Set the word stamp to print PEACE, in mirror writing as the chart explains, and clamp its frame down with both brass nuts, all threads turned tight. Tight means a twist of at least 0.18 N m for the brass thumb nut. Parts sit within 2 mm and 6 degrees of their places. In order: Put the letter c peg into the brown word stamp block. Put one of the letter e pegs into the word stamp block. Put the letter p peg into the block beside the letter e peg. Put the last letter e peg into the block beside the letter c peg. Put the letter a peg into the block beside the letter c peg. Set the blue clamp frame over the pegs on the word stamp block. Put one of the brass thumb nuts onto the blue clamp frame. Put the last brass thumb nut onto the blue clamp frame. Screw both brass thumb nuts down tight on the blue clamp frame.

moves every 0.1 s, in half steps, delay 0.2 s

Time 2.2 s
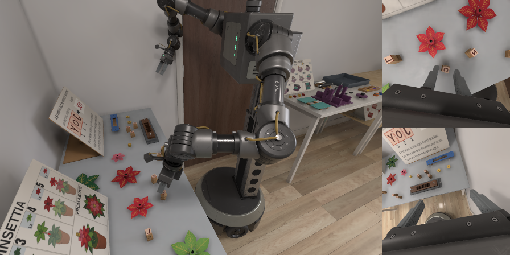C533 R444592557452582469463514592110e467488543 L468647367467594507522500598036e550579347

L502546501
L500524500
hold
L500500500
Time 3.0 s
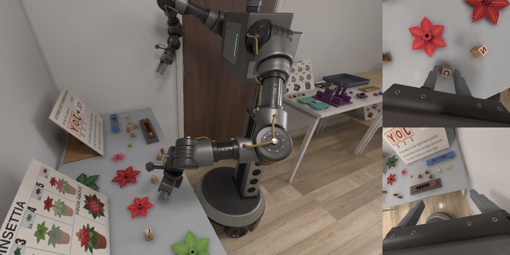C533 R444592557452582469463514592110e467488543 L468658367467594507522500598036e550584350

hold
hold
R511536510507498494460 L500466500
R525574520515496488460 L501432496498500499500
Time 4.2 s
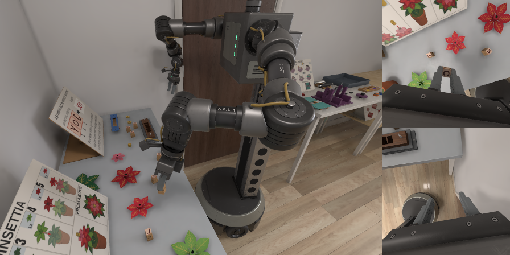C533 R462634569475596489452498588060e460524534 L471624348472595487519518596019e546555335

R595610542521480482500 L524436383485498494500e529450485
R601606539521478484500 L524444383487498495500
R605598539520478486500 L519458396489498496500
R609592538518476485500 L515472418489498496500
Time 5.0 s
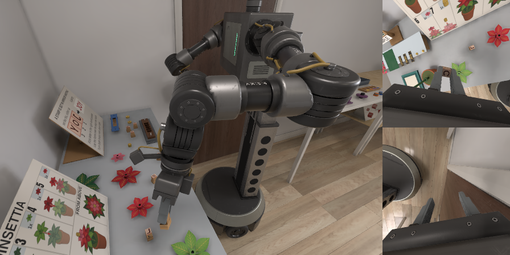C533 R502675585497599512427490568060e474571529 L479606310478593472518532593019e554536329

R633554543509470486500e578590510
R637546544507470486500e584586516
R636534546505468487500e586578521
R638526547503466486500e591574525
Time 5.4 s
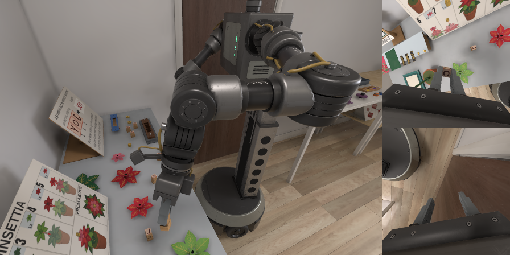C533 R528687594503598518414493551060e488590531 L479605310478593471518533593019e554535329

R639514550501462485500e596570529
R639504551497460484500e602564529
R637488557494456483500e617562530
R630476559490450481500e630556529
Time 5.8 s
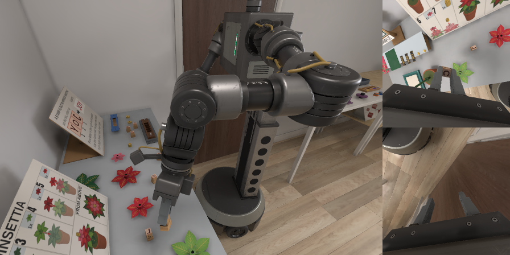C533 R555692603507598520404501529060e506605536 L479606310478593471518533593019e554535329

R611466558486446480500
R589460554484446481500
R558460541483450483500
R533464531482452485500
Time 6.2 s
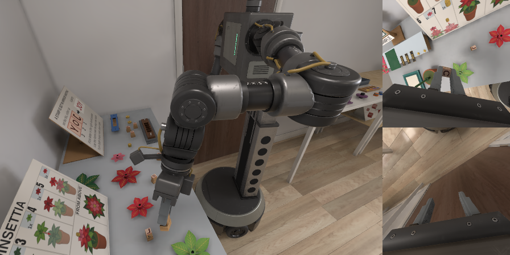C533 R579687614514598517401515494060e531616541 L479605310478593471518533593019e554535329

R506470517483456489500
R491474512482458491500
R476480502484460492500
R465482496481458493500
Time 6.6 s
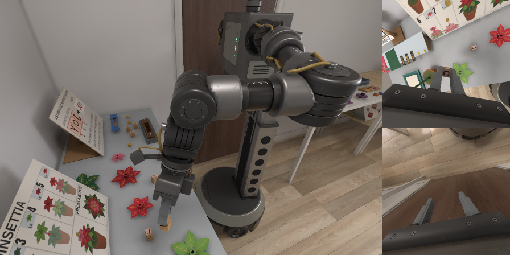C533 R585680620519598510410522461060e559619543 L479605310478593471518533593019e554535329

R446486484481454495500
R431486474478448496500
R407490457475438499500
R389490444474434501500
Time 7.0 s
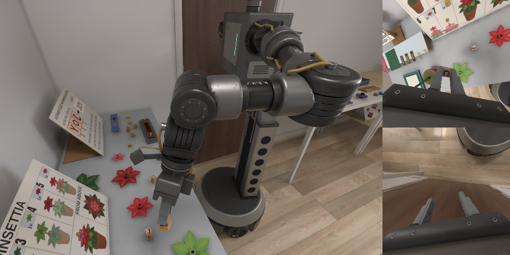C533 R577677618523597504428520434060e580616546 L479605310478593471518533593019e554535329

R372492431475430505500
R369490428478432509500
R363486426480432514500
R363480428484434515500
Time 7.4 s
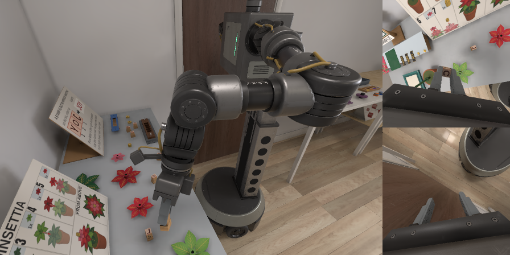C533 R557675606523597497465506407060e590612550 L479605310478593471518533593019e554535329

R360474429487434519500
R361468431489436519500e457516512
R360460433492436523500e450516514
R361454438495438524500
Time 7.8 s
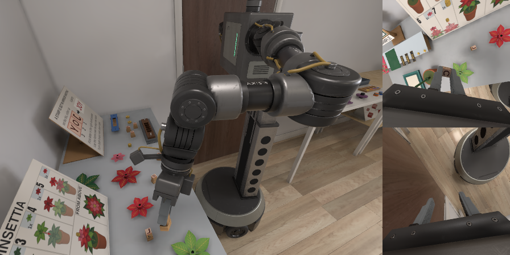C533 R531671591516599495509494401060e587614552 L479606310478593471518533593019e554535329

R360448442500438528500
R363440445504440529500
R364432445506440530500
R368426447509442529500
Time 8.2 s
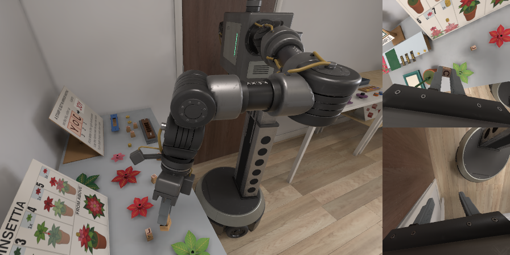C533 R506663578503600497550496414060e577616556 L479605310478593471518533593019e554535329

R370418448512442532500
R378414450513444533500
R400422459515452529500
R425436468512464524500
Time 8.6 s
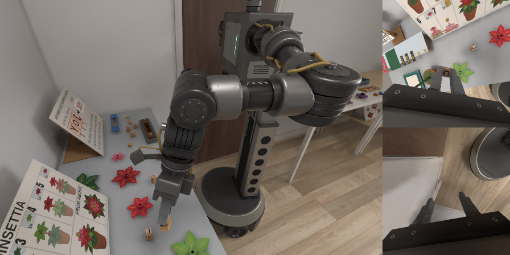C533 R481649567484599501579513440060e564619559 L479605310478593471518533593019e554535329

R452458480507476515500
R474476490503488510500
hold
R496496500
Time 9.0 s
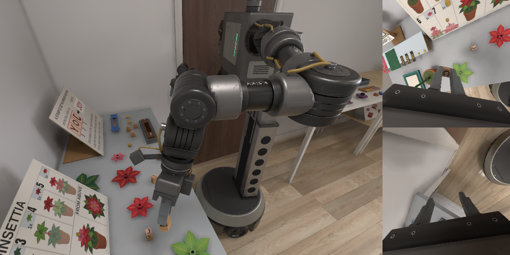C533 R468638562471596503588528461060e554619561 L479606310478593471518533593019e554535329

hold
hold
hold
R500496500 L500496500
R502482501e500482504 L500482500e500484500
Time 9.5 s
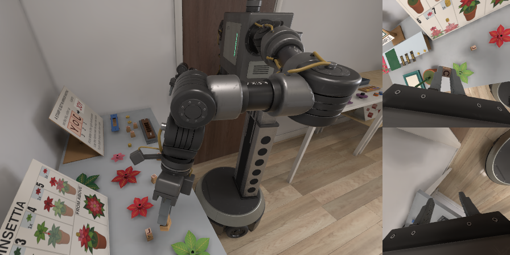C533 R467637561470595503588529462060e553619561 L479605310478593471518533593019e554535329

R502466501e500464504 L500464500e500464500
R500450500e499452504 L502450501e500452500
R500444500e495452502 L502444501e500450500
R499444502e495452502 L500444500e498452499
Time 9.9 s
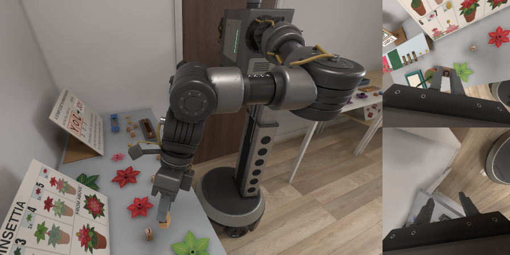C533 R467632561470595503588529462060e553616562 L479601310478593471518533593019e554532329

R500450500e497454501 L500450500e498452499
R500460500e503454499 L500460500e500456500
R500478500e508464496 L500478500e500468500
hold
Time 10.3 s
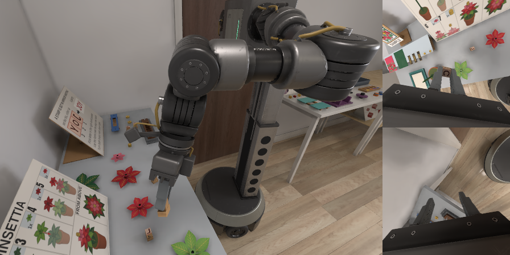C533 R467622561470595503588529462060e552607562 L479590310478593471518533593019e554522329

hold
hold
hold
hold
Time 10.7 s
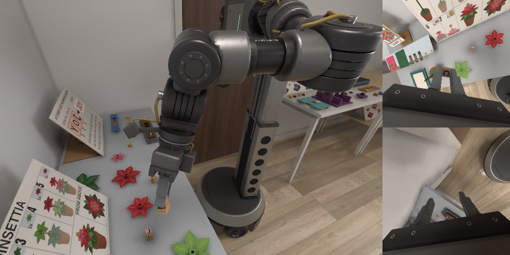C533 R467620561470595503588529462060e553602562 L479589310478593471518533593019e554518329

B502500500
B509500500
B521500500
B535500500
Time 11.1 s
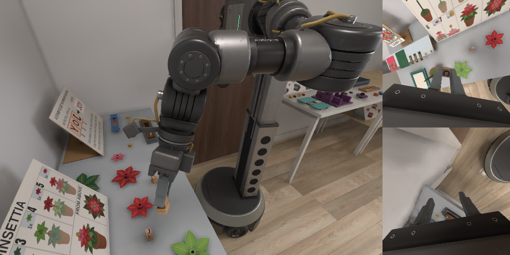C533 R467620561470595503588529462060e553602562 L479588310478593471518533593019e554518329

B546500500
L489504500 B555500500
B560500500
B562500500
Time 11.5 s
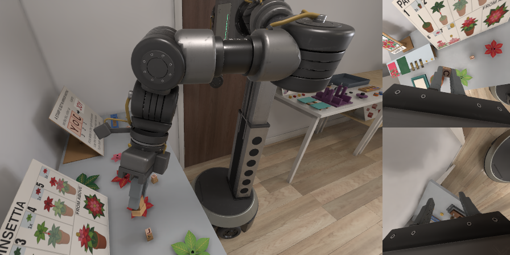C533 R451620560469595503588529462060e540602560 L463588308477593471518533593019e540518328

B562500500
B559500500
B551500500
B542500500
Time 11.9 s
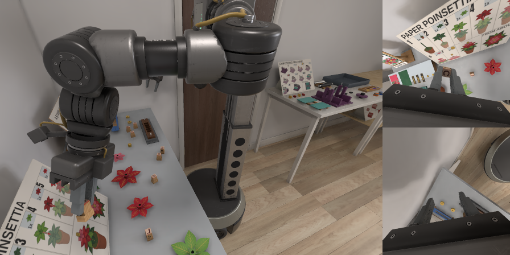C533 R425620557470595503588529462060e514602558 L436588305478593471518533593019e514518325

B530500500
B516500500
hold
hold
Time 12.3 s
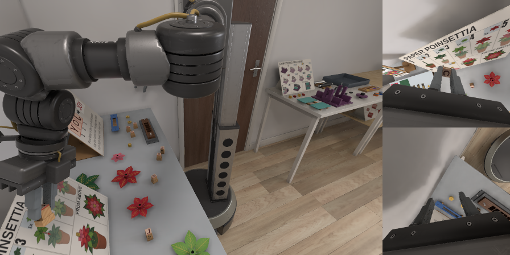C533 R408620555470595503588529462060e495602556 L419589304478593471518533593019e496518323

hold
hold
hold
L496502500
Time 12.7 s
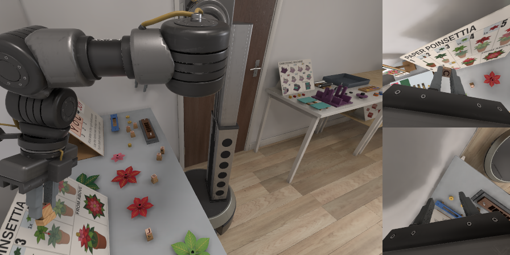C533 R409620555470595503588529462060e494602556 L421588304477593471517533593019e495518323

hold
hold
L506506536503506499500
L505518574503512497500
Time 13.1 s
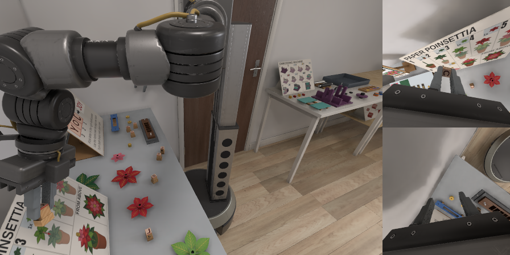C533 R408620555470595503588529462060e494602556 L420589304478593471518533593019e495518323

L506528611504516495500
L508530629507518494500e482508504
L509530638506520496500e473502505
L509530642505522498500e461498507
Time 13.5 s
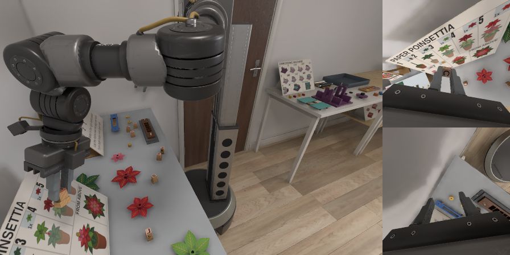C533 R408620555470595503588529462060e494602556 L421592319477594474526531592019e495520323

L510530645505522498500e450498509
L509528642503522499500e432496515
L507530643503522499500e415494522
L507530643504522501500e403492532
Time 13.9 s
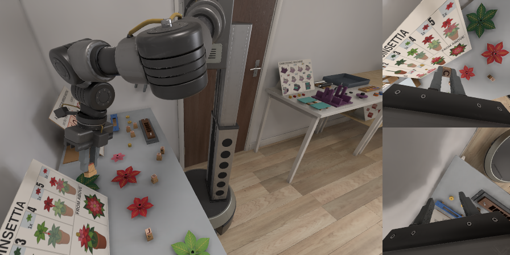C533 R408620555470595503588529462060e494602556 L423598347476595481539528588019e488520325

L508530644504522501500e388492542
L509528642504522501500e375488556
L509530642506522500500e368490573
L509530642506522500500e363494592
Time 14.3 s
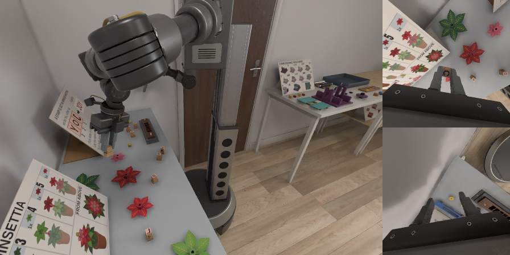C533 R408620555470595503588529462060e494602556 L424604375472595486551527581019e469519330

L510532640507522498500e373508602
L509532642509524499500e391526611
L511534643511524498500e412540610
L512534641511522498500
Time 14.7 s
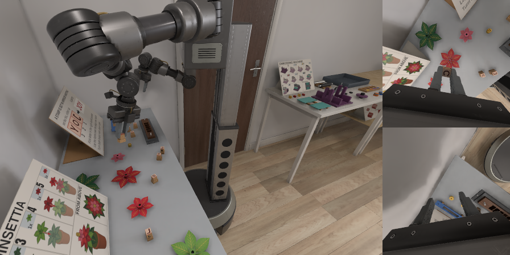C533 R408620555470595503588529462060e494602556 L426610402471595494563524574019e443518348

L512538639510522495500
L512540641511524493500
L512542641513524494500
L512542641513522494500
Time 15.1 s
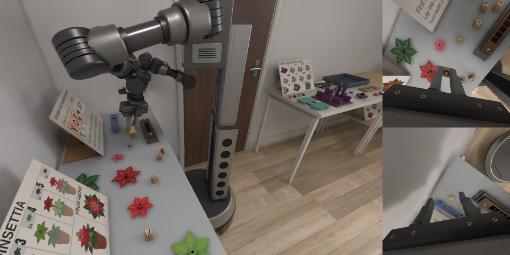C533 R408620555470595503588529462060e494602556 L428618430473596505575517564019e427527371

L514546635513522494500
L513552633513524494500
L513560633515524493500
L511564626515522495500
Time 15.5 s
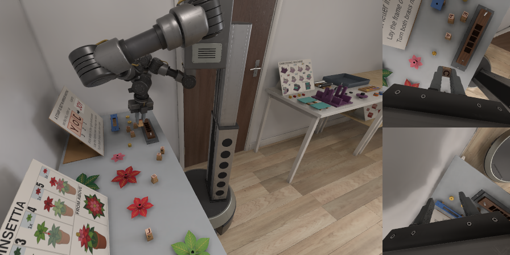C533 R408620555470595503588529462060e494602556 L430627457479596517584509553019e422539389

L509560602514520497500
L505550572511516498500
L502534539509510499500
L502520518
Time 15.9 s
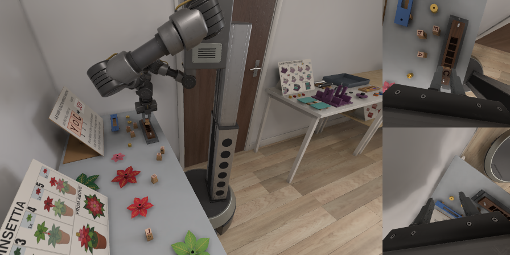C533 R408620556470595503588529462060e494602556 L433639480486595527591502540019e425553403

hold
L498502499
hold
hold
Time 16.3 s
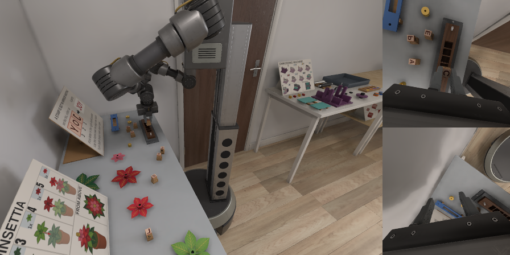C533 R408620555470595503588529462060e494602556 L433643484487594531593500538019e427557405

hold
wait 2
L494524504
L491546507
L493548506
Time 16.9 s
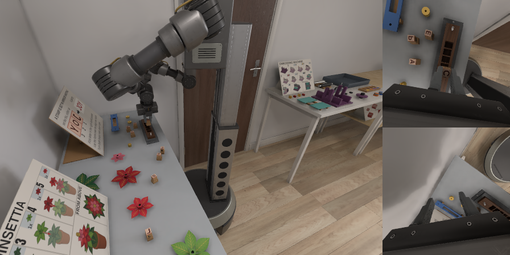C533 R408620555470595503588529462060e494602556 L433643484487594531593500538019e427557405

L497534503
L500522500502498501500
L502518501
L501512498
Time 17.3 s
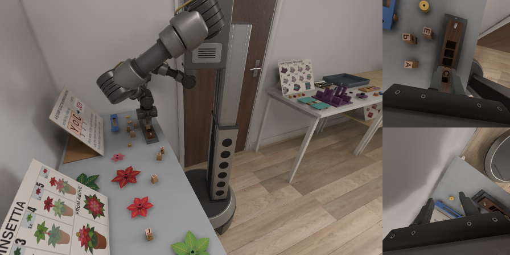C533 R408620555470595503588529462060e494602556 L431651485487594530593500538019e430561406

hold
hold
hold
hold
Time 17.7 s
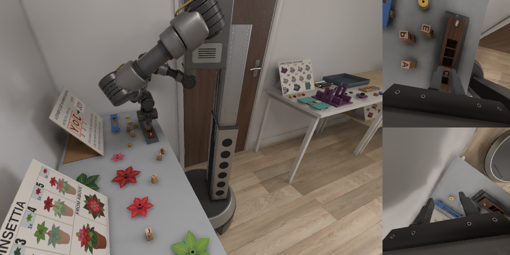C533 R408620555470595503588529462060e494602556 L431653485487594531592500538019e431562406

L500508500
L500516500500500500513
L500514500
hold
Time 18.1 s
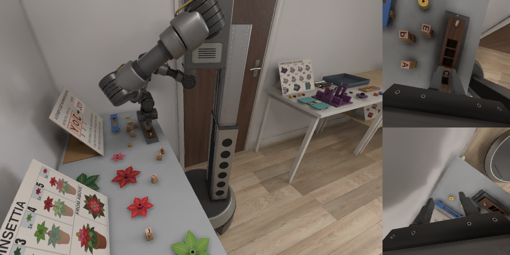C533 R408620555470595503588529462060e494602556 L431654485487594531592500538019e431562406

hold
hold
hold
hold
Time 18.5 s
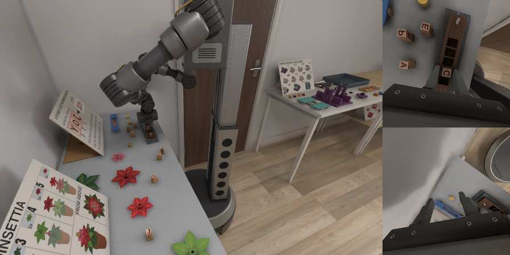C533 R408620555470595503588529462060e494602556 L431655485487594531592500538032e431563406

hold
L497474501
L489450507
L459444523500502500500
L429458542
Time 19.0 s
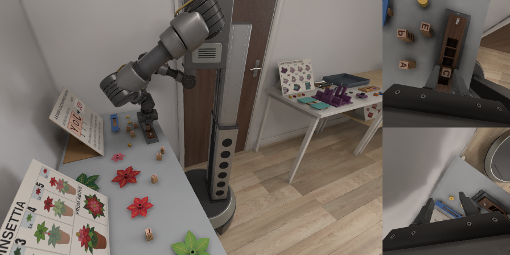C533 R408620555470595503588529462060e494602556 L431654485487594531592500538032e431563406

L410480554502504501500
L409500556
L423514546502502501500
L445520533
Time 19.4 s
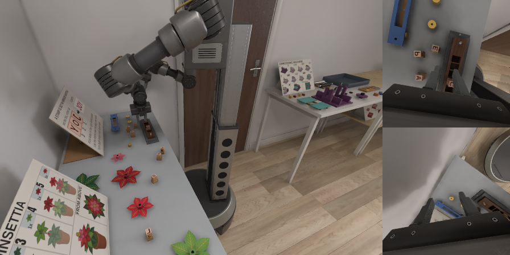C533 R408620555470595503588529462060e494602556 L420645492487594532593500537032e426556412

L470520517
L486514508
hold
hold
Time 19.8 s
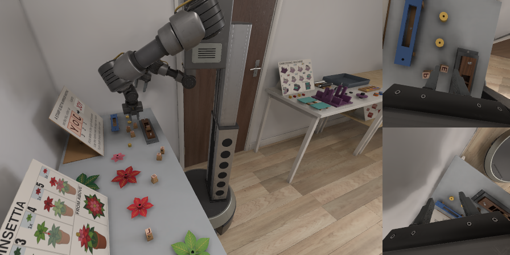C533 R408620556470595503588529462060e494602556 L408649499488594532593500536032e426556422

hold
L498520499
L496538500
L497548501
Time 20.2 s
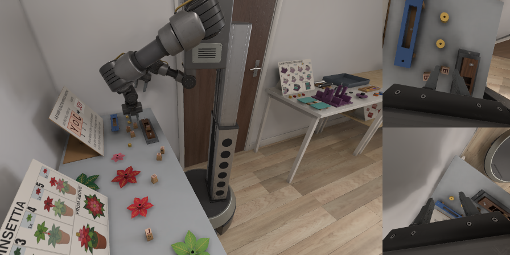C533 R408620555470595503588529462060e494602556 L407650500487594533593500536032e426556423

L499540502
L502524501
hold
hold
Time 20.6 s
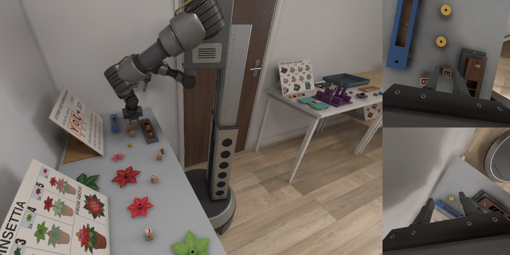C533 R408620555470595503588529462060e494602556 L407657500488594532593500536032e429560426

L499500497502500501468
hold
L500500500
hold
